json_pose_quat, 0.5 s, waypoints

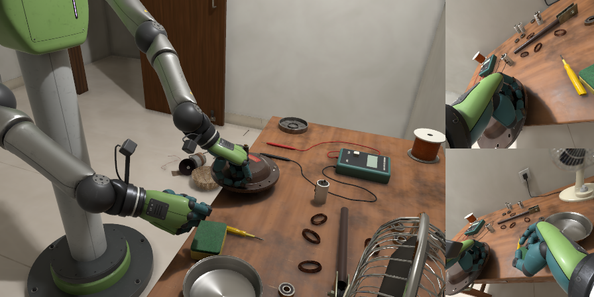R 731 -153 821, 8 86 -50, 100 -7 3, 5, tips 18 33 107, 18 61 108, 6 44 74, -10 40 66, -22 39 59. L 719 17 763, 8 4 -100, -88 -46 -9, 0, tips 17 -35 106, 21 -54 108, 6 -43 70, -10 -40 63, -21 -39 57. Camera 1103 -649 1318, -47 73 -50, 84 54 1
{"right": {"position": [0.731, -0.153, 0.821], "rotation": [0.330, -0.630, -0.596, -0.373], "gripper": 0.005, "thumb": [0.018, 0.033, 0.107], "index": [0.018, 0.061, 0.108], "middle": [0.006, 0.044, 0.074], "ring": [-0.010, 0.040, 0.066], "little": [-0.022, 0.039, 0.059]}, "left": {"position": [0.719, 0.017, 0.763], "rotation": [0.039, -0.853, 0.519, -0.024], "gripper": 0.000, "thumb": [0.017, -0.035, 0.106], "index": [0.021, -0.054, 0.108], "middle": [0.006, -0.043, 0.070], "ring": [-0.010, -0.040, 0.063], "little": [-0.021, -0.039, 0.057]}}

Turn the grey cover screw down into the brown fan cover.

{"right": {"position": [0.731, -0.152, 0.821], "thumb": [0.018, 0.032, 0.107], "index": [0.018, 0.062, 0.108]}, "left": {"position": [0.720, 0.015, 0.763], "rotation": [0.032, -0.671, 0.740, -0.033], "thumb": [0.019, -0.046, 0.101], "index": [0.021, -0.043, 0.101], "middle": [0.006, -0.044, 0.064], "ring": [-0.009, -0.041, 0.057], "little": [-0.021, -0.040, 0.053]}}
